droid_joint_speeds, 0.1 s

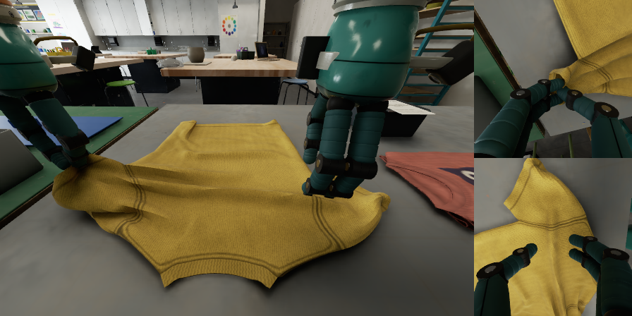R joints 89 55 -71 129 83 -88 -76, 350 -100 74, 0 1 -100, -98 18 0, 45, tips 0 -31 146, 12 30 147, -12 31 147. L joints 116 78 -110 129 -90 63 -44, 378 235 71, 0 2 -100, -44 -90 -2, 0, tips 0 14 142, 12 7 143, -12 8 142. Torso joints 442. Base. Head 0 35. Camera 193 0 199, 82 0 -57, 0 -100 0

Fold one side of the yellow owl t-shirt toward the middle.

[0.13, -0.15, 0.07, -0.41, 0.03, -0.05, 0.16, 0.64, 0.000, 0.000, 0.000, 0.000, 0.000, 0.000, 0.000, 0.000, 0.000, 0.09, -0.06, 0.05, 0.02, 0.05, 0.11, 0.24, 1.00, 0.000, 0.000, 0.000, 0.000, 0.000, 0.000, 0.000, 0.000, 0.000, 0.000, 0.000, 0.000, 0.00, 0.00, 0.00]
